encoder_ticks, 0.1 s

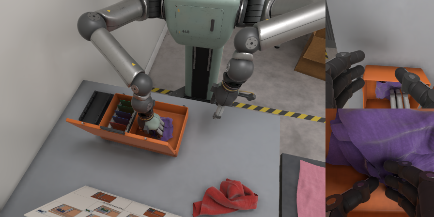R joints 110 21 -118 93 -65 18 62, 559 -100 23, 0 5 -100, -17 98 5, 7, tips 0 -10 141, 23 15 145, 0 15 145, -23 14 145. L joints 135 39 -120 117 -64 33 -11, 467 149 173, 0 -17 -99, 100 0 0, 44, tips 0 31 145, 23 -30 146, 0 -30 146, -23 -29 146. Torso joints 590. Base. Camera 959 146 896, -51 -23 -83, -29 95 -9
3296,2287,701,3108,1308,2253,2752,7,0,-10,141,23,15,145,0,15,145,-23,14,145,3585,2491,683,3385,1323,2418,1923,44,0,31,145,23,-30,146,0,-30,146,-23,-29,146,590,0,0,2048

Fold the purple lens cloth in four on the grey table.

3295,2289,700,3110,1308,2251,2751,0,0,-6,140,23,11,144,0,11,144,-23,10,144,3585,2491,683,3385,1323,2419,1923,44,0,32,145,23,-30,147,0,-30,146,-23,-30,147,590,0,0,2048
